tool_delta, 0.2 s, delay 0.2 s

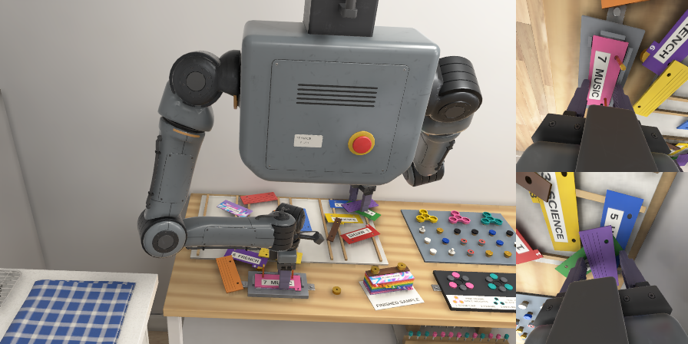R 405 898 1343, 0 100 -1, -38 0 92, 62. L 114 895 947, 1 100 2, 0 -2 100, 46. Base. Camera 1692, 2 51 86, 100 -5 0

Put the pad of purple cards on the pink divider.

R501499501500500500484 L500500500
